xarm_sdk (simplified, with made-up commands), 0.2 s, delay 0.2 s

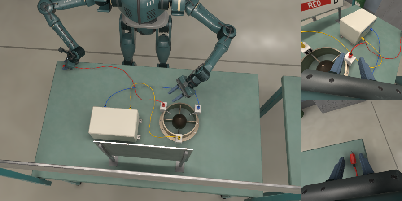R 341 -475 28, 3 -62 -79, -100 -3 -1, 40. L 565 220 202, 39 -68 -62, -87 -50 0, 40. Base. Camera 1149 202 1691, -35 -6 -94, -10 99 -3
right.set_servo_cartesian([341.2, -475.5, 28.4, -179.0, -38.2, -89.0])
right.set_gripper_position(312)
left.set_servo_cartesian([565.1, 219.9, 202.1, -179.9, -51.6, -60.0])
left.set_gripper_position(312)
base.move(0.0, 0.0, 0.0)

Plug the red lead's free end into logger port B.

right.set_servo_cartesian([341.5, -476.8, 17.8, -178.8, -38.1, -89.0])
left.set_servo_cartesian([565.2, 219.8, 201.9, -179.9, -51.6, -60.0])
